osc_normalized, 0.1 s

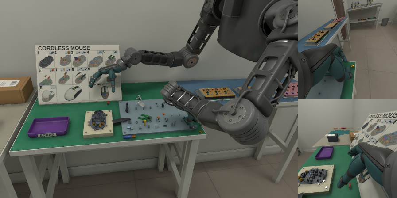R 604 -178 98, 31 52 -79, 93 -34 14, 96, tips 15 -12 123, 21 106 124, 4 106 125, -13 107 122. L 190 84 9, -18 34 -92, 88 47 0, 8, tips 17 -30 106, 18 -64 108, 6 -43 74, -10 -40 66. Base. Camera 581 784 587, -19 -84 -50, -98 19 5

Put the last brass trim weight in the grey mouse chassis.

[0.000, 0.000, 0.000, 0.000, 0.000, 0.000, -1.00, 0.000, 0.000, 0.000, 0.000, 0.000, 0.000, 0.000, 0.000, 0.000, 0.000, 0.000, 0.000, -0.012, 0.021, -0.013, 0.000, 0.000, 0.000, 0.82, 0.000, 0.000, 0.000, 0.000, 0.000, 0.000, 0.000, 0.000, 0.000, 0.000, 0.000, 0.000, 0.000, 0.000, 0.000]
